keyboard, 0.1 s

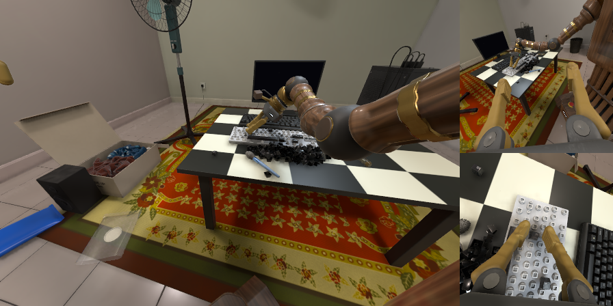R 83 242 578, -64 74 20, 20 -9 98, 25. L -297 9 182, 93 12 35, 37 -12 -92, 100. Camera 700, 0 53 85, 100 0 0

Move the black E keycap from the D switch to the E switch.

R> f2
